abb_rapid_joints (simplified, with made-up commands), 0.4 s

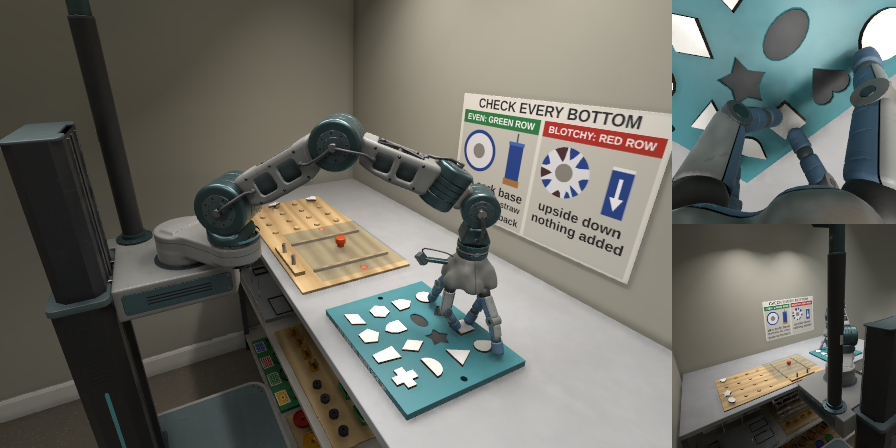R joints 56 -20 52 68 0 60 -36, 556 -425 36, 0 0 -100, 100 0 0, 16, tips 0 -16 158, 99 0 155, 0 19 158, -98 0 156. Torso joints 588. Base. Camera 25 -924 558, 39 83 -40, 90 -43 -1
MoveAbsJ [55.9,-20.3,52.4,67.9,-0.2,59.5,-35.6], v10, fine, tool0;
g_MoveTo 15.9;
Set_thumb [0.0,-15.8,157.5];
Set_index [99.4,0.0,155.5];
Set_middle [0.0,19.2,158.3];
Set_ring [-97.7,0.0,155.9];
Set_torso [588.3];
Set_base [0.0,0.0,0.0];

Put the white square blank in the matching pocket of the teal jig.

MoveAbsJ [55.8,-20.3,52.9,67.8,-0.1,59.2,-35.7], v10, fine, tool0;
g_MoveTo 1.0;
Set_thumb [0.0,-6.1,152.6];
Set_index [102.4,0.0,153.5];
Set_middle [0.0,3.8,150.1];
Set_ring [-99.7,0.0,154.9];
